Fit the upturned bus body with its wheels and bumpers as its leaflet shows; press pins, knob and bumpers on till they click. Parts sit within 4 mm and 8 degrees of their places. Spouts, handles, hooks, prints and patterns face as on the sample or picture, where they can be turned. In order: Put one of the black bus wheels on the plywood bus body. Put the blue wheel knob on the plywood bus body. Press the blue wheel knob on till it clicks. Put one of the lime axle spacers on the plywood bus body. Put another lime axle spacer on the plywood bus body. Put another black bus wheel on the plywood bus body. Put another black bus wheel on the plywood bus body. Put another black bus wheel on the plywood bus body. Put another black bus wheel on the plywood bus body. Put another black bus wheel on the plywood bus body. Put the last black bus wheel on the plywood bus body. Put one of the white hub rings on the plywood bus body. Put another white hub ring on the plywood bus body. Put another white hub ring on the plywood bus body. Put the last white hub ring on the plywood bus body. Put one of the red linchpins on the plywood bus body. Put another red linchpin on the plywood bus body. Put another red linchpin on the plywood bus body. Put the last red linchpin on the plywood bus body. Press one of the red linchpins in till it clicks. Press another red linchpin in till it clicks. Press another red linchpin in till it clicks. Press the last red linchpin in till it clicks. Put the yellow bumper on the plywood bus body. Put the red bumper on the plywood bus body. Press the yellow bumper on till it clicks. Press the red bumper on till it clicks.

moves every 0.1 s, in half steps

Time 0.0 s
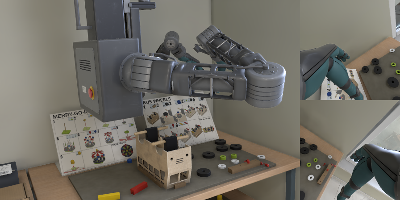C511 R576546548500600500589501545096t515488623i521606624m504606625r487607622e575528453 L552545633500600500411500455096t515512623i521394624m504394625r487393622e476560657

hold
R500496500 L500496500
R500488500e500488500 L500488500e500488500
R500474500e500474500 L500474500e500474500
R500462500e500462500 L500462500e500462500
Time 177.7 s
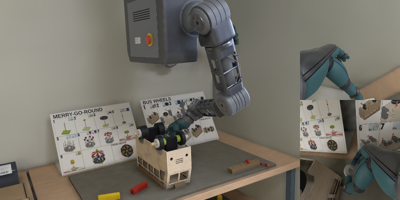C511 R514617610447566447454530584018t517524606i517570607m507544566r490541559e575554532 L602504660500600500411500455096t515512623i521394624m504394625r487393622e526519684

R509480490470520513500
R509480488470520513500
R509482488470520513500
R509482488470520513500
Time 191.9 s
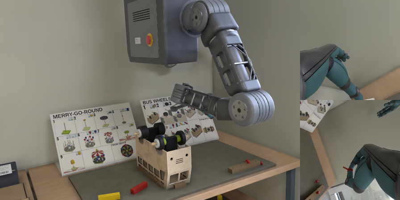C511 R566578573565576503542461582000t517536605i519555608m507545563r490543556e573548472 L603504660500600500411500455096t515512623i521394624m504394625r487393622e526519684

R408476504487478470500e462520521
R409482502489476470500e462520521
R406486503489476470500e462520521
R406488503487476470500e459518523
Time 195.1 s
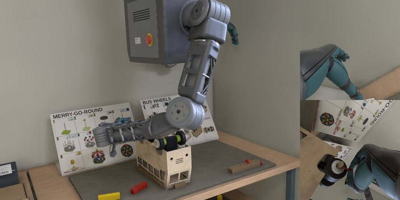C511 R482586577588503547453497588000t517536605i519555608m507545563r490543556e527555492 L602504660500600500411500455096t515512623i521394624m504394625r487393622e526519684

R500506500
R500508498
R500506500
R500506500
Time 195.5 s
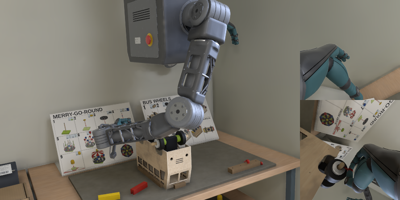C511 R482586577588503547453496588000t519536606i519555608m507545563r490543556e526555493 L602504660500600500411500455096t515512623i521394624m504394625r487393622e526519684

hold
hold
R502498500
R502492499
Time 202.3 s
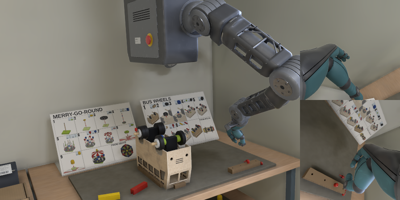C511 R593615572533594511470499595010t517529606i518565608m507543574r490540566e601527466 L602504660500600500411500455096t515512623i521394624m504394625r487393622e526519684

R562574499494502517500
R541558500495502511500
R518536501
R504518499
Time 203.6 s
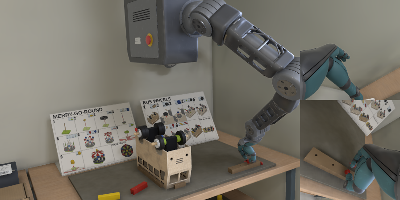C511 R602633572523597508471499596010t517529606i518565608m507543574r490540566e606529476 L602504660500600500411500455096t515512623i521394624m504394625r487393622e526519684

R498516500
hold
hold
R500500500
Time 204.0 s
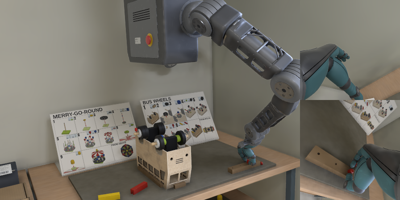C511 R602636572524597507471500596010t517529606i518565608m507543574r490540566e605531477 L602504660500600500411500455096t515512623i521394624m504394625r487393622e526519684

hold
Rt500505500i500495500
hold
Ri500497500
Ri500501499
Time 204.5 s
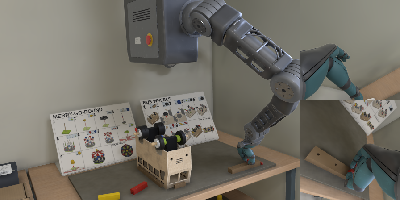C511 R601635572524597508471500596005t517533607i518563609m507543574r490540566e605531477 L602504660500600500411500455096t515512623i521394624m504394625r487393622e526519684

Rt500498500i500498499
Rt500500499i501495498m500500499r500500499
Rt500500498i501494498m500500497r500500497
Rt500502498i501494498
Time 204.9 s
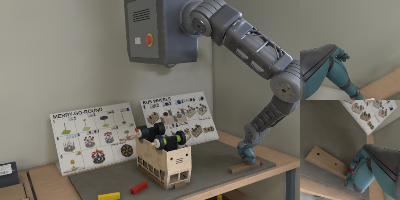C511 R602636572524597507471500596003t517533605i518559607m507543572r490540564e605531477 L602504660500600500411500455096t515512623i521394624m504394625r487393622e526519684

Rt501502499i501495499m500500497r500500497
Rt501503499m500500497r500500497
Ri500497499m500500497
Rt500504499i500496499m500500497r500500497
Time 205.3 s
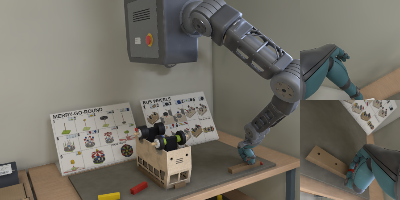C511 R602636572524597507471500596001t518534605i519557607m507543568r490540561e605531477 L602504660500600500411500455096t515512623i521394624m504394625r487393622e526519684

Rm500500497r500500497
Rm500500497
Rt500502500i501497499m500501498r500501498
Rt500502499
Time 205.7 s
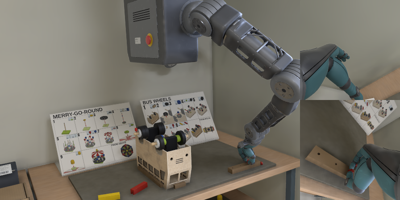C511 R602635572524597508471500596001t518534606i519557608m507544565r490541558e605531477 L602504660500600500411500455096t515512623i521394624m504394625r487393622e526519684

Rm500501500r500502500
Rm500500501
hold
hold
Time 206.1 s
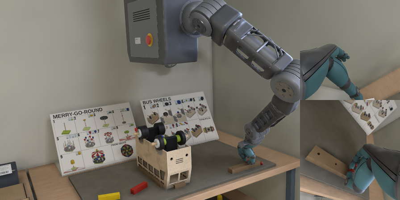C511 R602635572524597508471500596001t518534606i519557608m507544566r490542558e605531477 L602504660500600500411500455096t515512623i521394624m504394625r487393622e526519684

R500494500
R498486500
R500476500
R500468500
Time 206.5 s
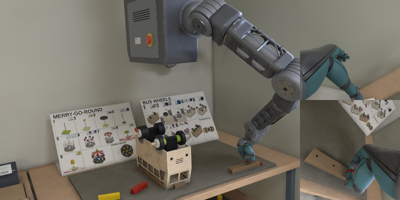C511 R601632572524597508471500596001t518534606i519557608m507544566r490542558e606530476 L602504660500600500411500455096t515512623i521394624m504394625r487393622e526519684

R494454500
R480442505
R454432511
R432428518
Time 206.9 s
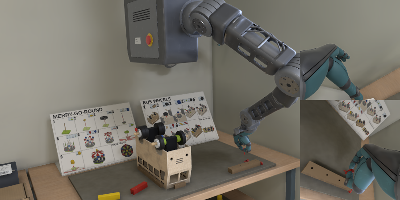C511 R595620573524597508471500596001t518534606i519557608m507544566r490542558e606526472 L603504660500600500411500455096t515512623i521394624m504394625r487393622e526519684

R413432519
R408436522e484516498
R403442523500498502500
R401446524500496502500
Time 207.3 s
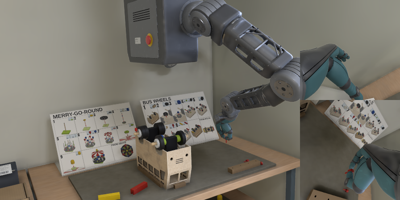C511 R577607578523597507470500596001t518534606i519557608m507544566r490542558e603529471 L602504660500600500411500455096t515512623i521394624m504394625r487393622e526519684

R399452524500494502500
R397454525500492502500
R397456523500490502500
R397458523500490502500
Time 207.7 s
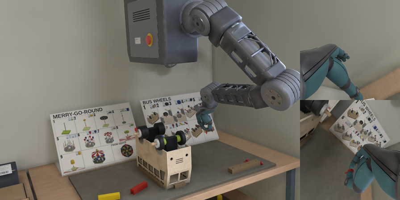C511 R555597583522597509465499594001t518534606i519557608m507544566r490542558e598537476 L602504660500600500411500455096t515512623i521394624m504394625r487393622e526519684

R395458525500490502500
R395458525499490504500t500503500i500496498e469546558
R395462525499490504500e463546563
R397464525500490502500e455546565
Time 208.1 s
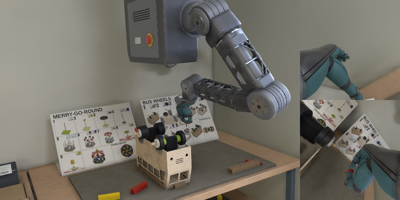C511 R534589588519598510459499591001t518534607i518557608m507544566r490542558e591546487 L603504660500600500411500455096t515512623i521394624m504394625r487393622e526519684

R393468524500490502500e442546566
R397476523500492502500e438542565
R419492519e448530549
R447504513500498502500
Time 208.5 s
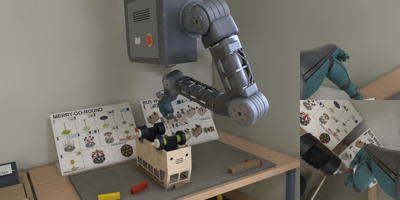C511 R515585592518598510455499589001t518534607i518557608m507544566r490542558e580555500 L602504660500600500411499455096t515512623i521394624m504394625r487393622e526519684

R476506506500498500500
hold
hold
Rt500504498
hold
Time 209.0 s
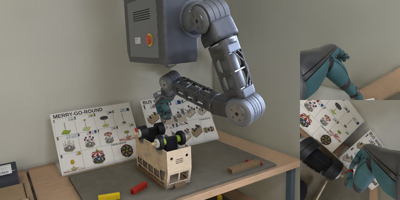C511 R513586593518598510454499589001t518534607i518557608m507544566r490542558e578556502 L602504660500600500411500455096t515512623i521394624m504394625r487393622e526519684

Rm500500499
R500508500502500499500r500500499
R498518500507500496500t500503499
R496522499508500494500
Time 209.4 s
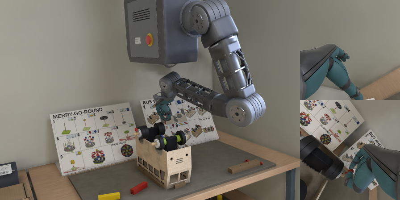C511 R514587593519597512454498589001t517535606i518557608m507544565r490542558e577556501 L602504660500600500411500455096t515512623i521394624m504394625r487393622e526519684

R496516499m500500501r500500501
R498510500
R500506500
R500504500
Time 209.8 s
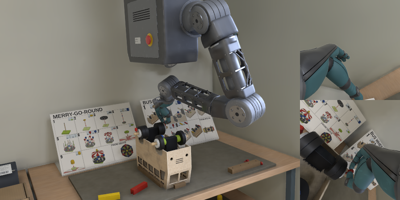C511 R513590592521597514454497589001t517535607i518557608m507544566r490542558e577556500 L602504660500600500411500455096t515512623i521394624m504394625r487393622e526519684

hold
hold
hold
R500502500t501504498
